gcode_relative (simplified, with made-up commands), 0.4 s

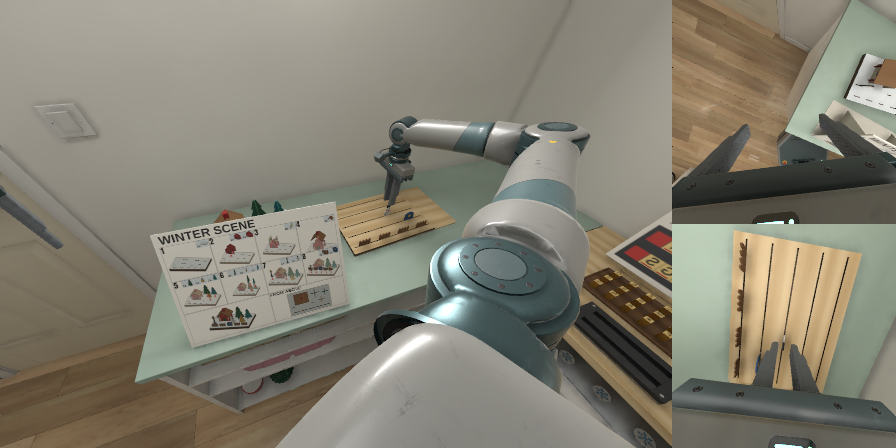R 424 -698 95, 0 1 -100, 91 -41 0, 22. L 683 159 309, 0 1 -100, 9 -100 -1, 128. Base. Head -47 44. Camera 110 -63 629, 49 -52 -70, -73 -68 0

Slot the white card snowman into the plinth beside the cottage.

T1 G91 G1 X0.4 Y-0.6 Z-1.1
